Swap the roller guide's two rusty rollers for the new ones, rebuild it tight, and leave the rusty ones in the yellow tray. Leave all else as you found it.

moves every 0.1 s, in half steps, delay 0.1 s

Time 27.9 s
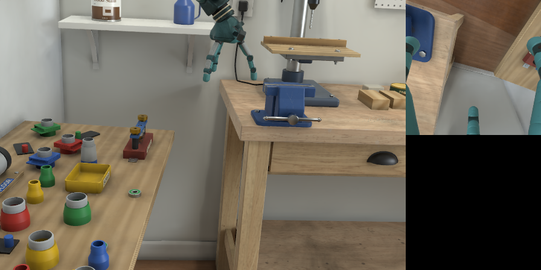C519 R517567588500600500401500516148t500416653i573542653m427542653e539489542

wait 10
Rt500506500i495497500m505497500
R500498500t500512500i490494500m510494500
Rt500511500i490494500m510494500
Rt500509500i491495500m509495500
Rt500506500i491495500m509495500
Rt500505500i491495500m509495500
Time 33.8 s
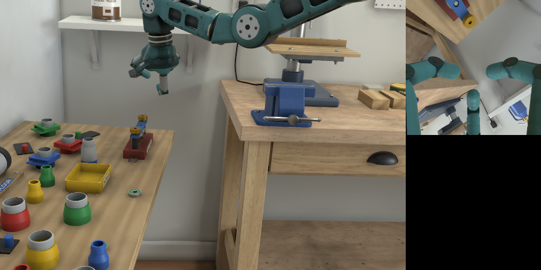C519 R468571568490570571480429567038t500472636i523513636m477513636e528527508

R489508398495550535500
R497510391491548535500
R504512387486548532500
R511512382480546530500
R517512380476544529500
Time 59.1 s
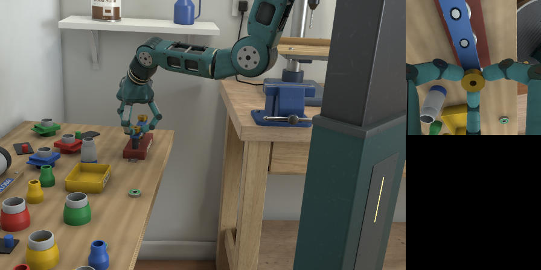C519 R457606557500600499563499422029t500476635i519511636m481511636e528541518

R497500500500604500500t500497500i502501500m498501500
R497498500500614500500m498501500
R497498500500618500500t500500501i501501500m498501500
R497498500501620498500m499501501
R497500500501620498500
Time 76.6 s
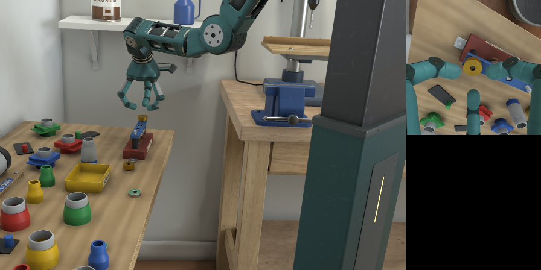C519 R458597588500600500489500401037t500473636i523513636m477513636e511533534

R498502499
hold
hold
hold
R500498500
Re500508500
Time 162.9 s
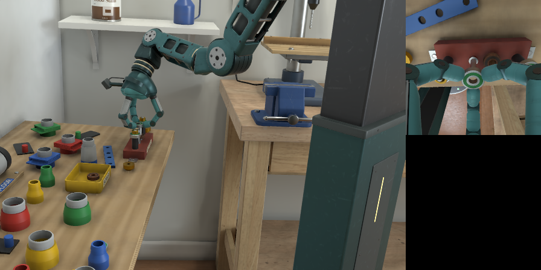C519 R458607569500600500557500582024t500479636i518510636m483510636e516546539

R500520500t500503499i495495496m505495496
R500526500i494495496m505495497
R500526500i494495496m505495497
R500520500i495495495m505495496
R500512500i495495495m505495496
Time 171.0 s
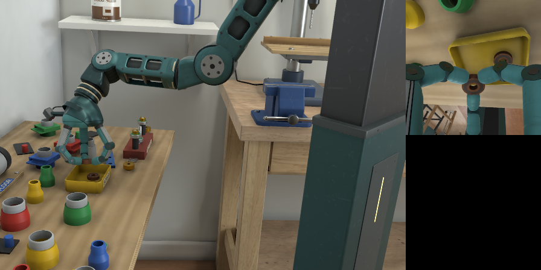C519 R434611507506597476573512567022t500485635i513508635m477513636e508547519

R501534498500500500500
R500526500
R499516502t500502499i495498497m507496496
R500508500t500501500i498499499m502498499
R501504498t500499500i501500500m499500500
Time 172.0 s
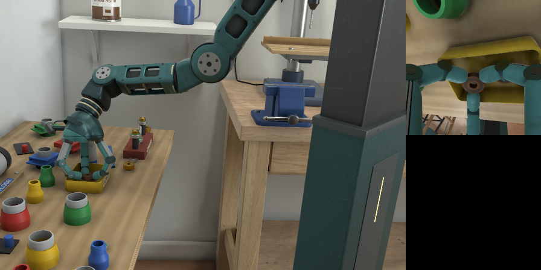C519 R434618507506597476573512567028t500481635i516509635m474515636e506546519

Ri508505501m497502503
Rt500495501m500500499
Rm500500498
Ri501501500
Rm500500498
R500494500m502499499
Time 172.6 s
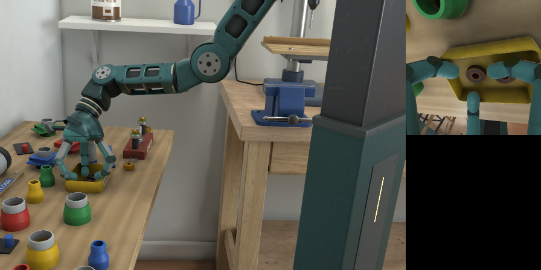C519 R434618507506597476573512567044t500471636i525514637m471517638e506546519

R500484500m503498499
R502470501
R502454501
R500448500506500502500
R500450497519500504500
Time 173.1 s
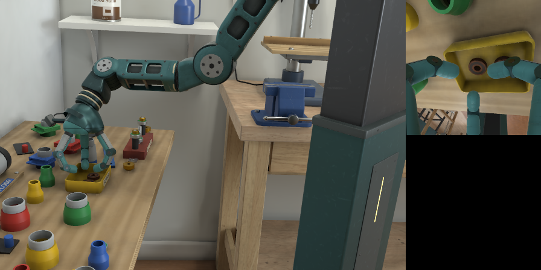C519 R434611507505597477573512567042t500471636i525515637m474515637e509548518

R501452496528500506500
R501450496532500506500
R505454489525492506500t500497500i503502500m498501500
R508464479512478504500
R516478457504460501500
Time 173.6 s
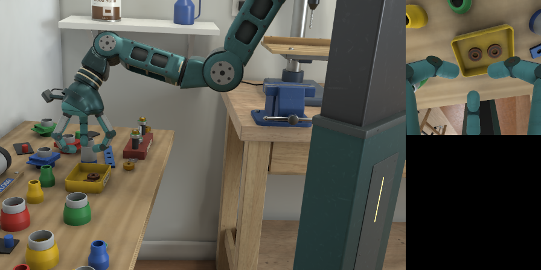C519 R435598506500600500570500572044t500470636i526515637m473515637e512550513

R525488429500442500500
R534494406498432499500
R542498392498426499500
R543500386500424500500
R543500386500424500500
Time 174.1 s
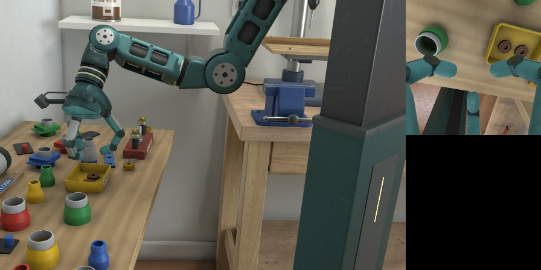C519 R442596486500600500526500597048t500468636i528516637m472516637e511549508

R543498386498422499500
R543500386500422497500
R543502390498426499500
R538504399498428499500
R532508419498438499500
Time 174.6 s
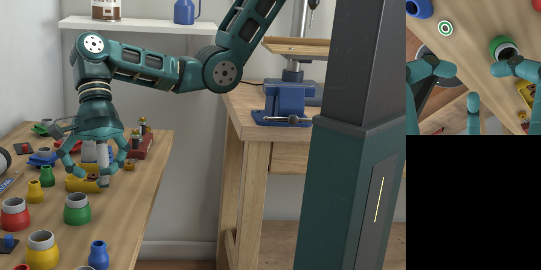C519 R454596453499600500451499587048t500468636i528516637m472516637e506544492

R521516444498452499500
R512518469498470499500
R505510489500486500500
hold
hold
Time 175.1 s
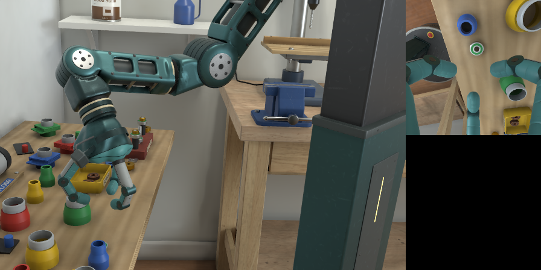C519 R458599442500600500426500567048t500468636i528516637m472516637e503541486

R499520502
R496542502
R496568502
R496582502500502500500
R498572503
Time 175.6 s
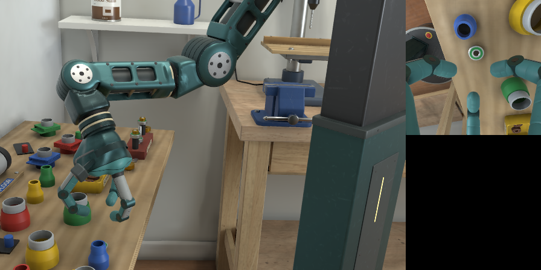C519 R458610443500600500426500567048t500468636i528516637m472516637e501539485

R496548502
R499526502
hold
hold
hold
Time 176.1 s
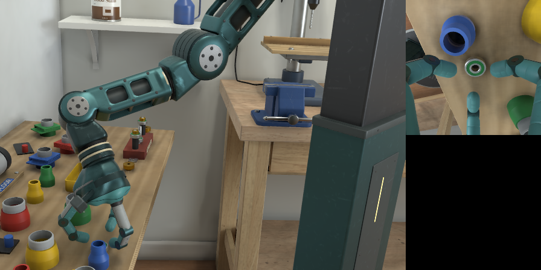C519 R457619443500600500426500568048t500468636i528516637m472516637e498537484

hold
hold
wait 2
R503514500
R501528498t500502500i497499500m503499500
R500524500t500504500i496497500m504497500
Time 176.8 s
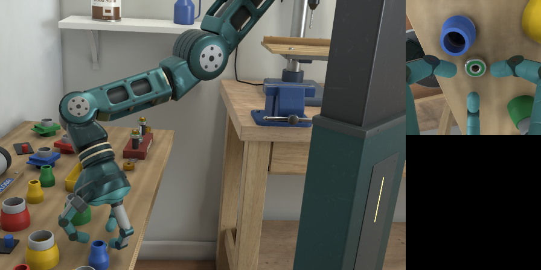C519 R458621443500600500426500568048t500468636i528516637m472516637e497535483

R498514499
Rt500504500i496497500m504497500
Rt500505500i496497500m504497500
R502500501i496497500m504497500
Rt500504500i496497500m504497500
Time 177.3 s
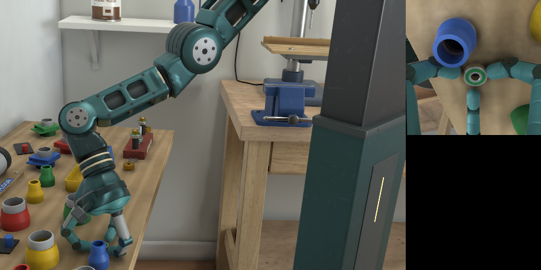C519 R458624443500600500426500568036t500474636i523513637m478513637e495534482

Rt500503500i496497500m504497500
Rt500503500i496497500m504497500
Rt500498500i500500499m504497500
Ri501501500m505497500
Rt500501499i497498499m502499499
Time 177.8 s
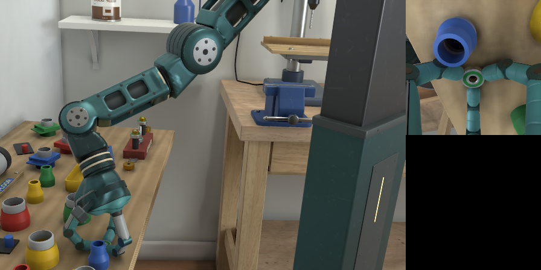C519 R458624443500600500426500568026t500476637i519511637m484509637e495534482

Rt500505498i494496497m503498497
Ri493496497m503498497
R500494500t500505498m504498497
R500488500
R500478500
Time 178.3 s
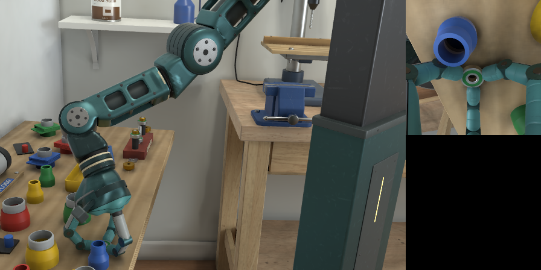C519 R458624443500600500426500568024t500477636i518510636m486508636e496534483

R500468500i494497497
R500446500
R500424500t500505497i493496496
R500408500m504497498
R501406506500502500500t500506497i492496495m505497497
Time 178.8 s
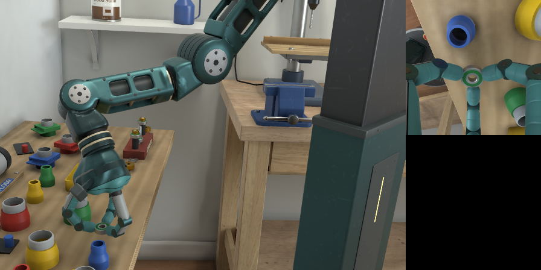C519 R457612443500600500426500568024t500477636i518510637m486508636e501540486

R501428533500514500500i492496495
R501456567501530498500i492496495
R501480597500546497500i492496495
R500494619500556500500
R502500627500560500500
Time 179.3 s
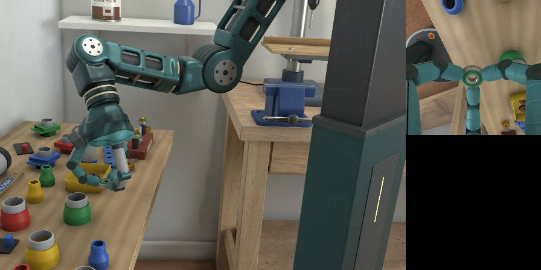C519 R458595459500600500446500584023t500477636i518510636m486508636e511548499

R500500629500564500500
R502500627501566498500
R500502626503568500500
R500502626503568500500
R500500626502570501500
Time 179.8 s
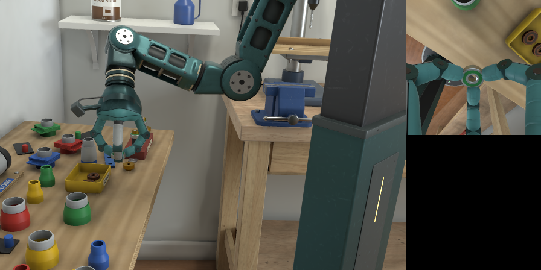C519 R458596493500600499504501600023t500477636i518510636m486508636e524554512

R499500628502570501500
R499500628503570500500
R499500628503570500500i491496495m505497498
R499502628503570500500
R500502629503570500500
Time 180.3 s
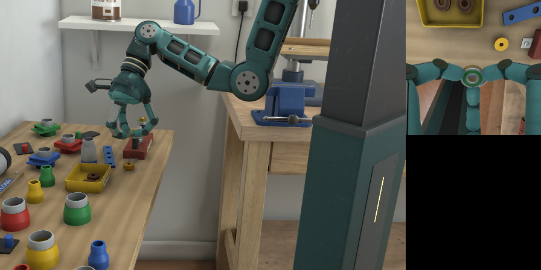C519 R459595527500600499564501577023t500477636i518510637m486508636e529555518

R499500628502568501500i491496495
R499500628502566501500i491496495
R497500626503564500500i491496495
R497502619503560500500i491496495
R497504606503554500500i491497495
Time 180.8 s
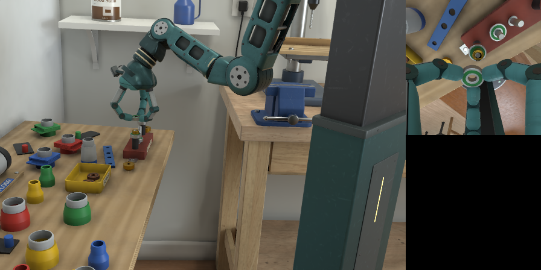C519 R459596561500600499597500526023t500477636i518510637m486508636e526553527

R500514579503542500500i491497495
R500520552503530500500i491497494m504497497
R498514523503516500500i491497494
R498504506i491497494
Ri491497495
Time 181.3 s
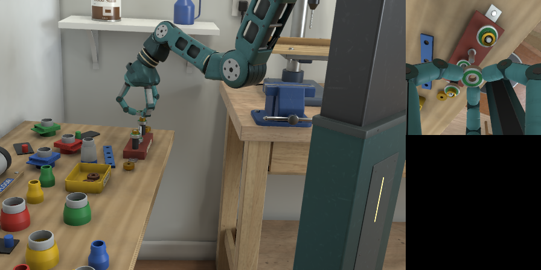C519 R459599576500600500600500497023t500477636i518510636m486508636e525552531

Ri491497495
Ri491497495
Ri491497495
R500508500i491497495
R498522499i491497495
R498534499500502500500i491497495
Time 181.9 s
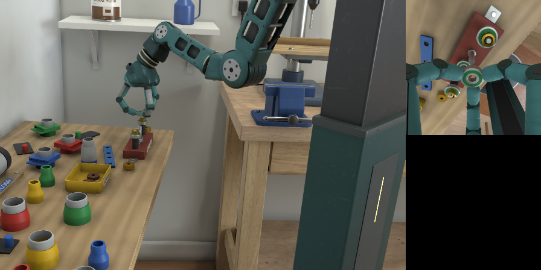C519 R459600576500600500600500497023t500477636i518510636m486508636e525552531

R497538500i491497495
R500532500500502500500i491497495
R500524500i491497495
R500522500i491497495
R500526500i491497495
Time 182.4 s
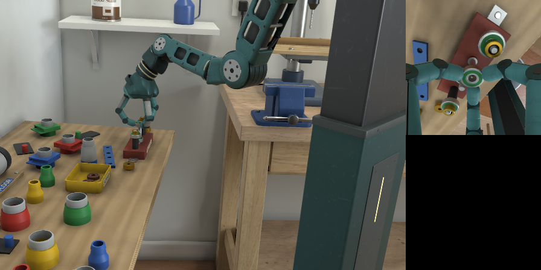C519 R459608576500600500600500496023t500477636i518510636m486508636e525552530

R500526500i491497495
R500520500i491497495
R500510500i491497495
Ri491497495
Ri491497495
